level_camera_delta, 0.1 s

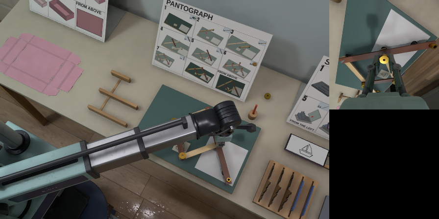R 138 1147 377, 0 100 0, 4 0 -100, 22. Base. Camera 1239, -5 92 40, 100 5 0

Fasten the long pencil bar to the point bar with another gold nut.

R500510500500500500478 B500500500
